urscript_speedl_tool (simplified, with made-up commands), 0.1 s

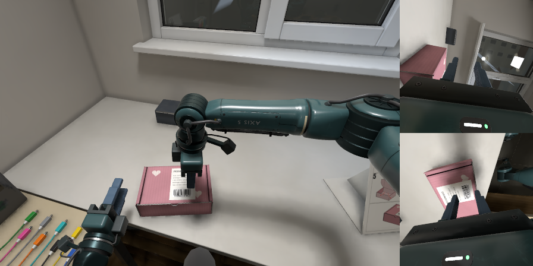R -24 424 321, -5 100 1, 4 1 -100, 38. L -210 439 295, 5 -5 100, 0 -100 -5, 38. Base. Head 0 40. Camera 575, 0 64 77, 100 0 0

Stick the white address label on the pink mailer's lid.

halt
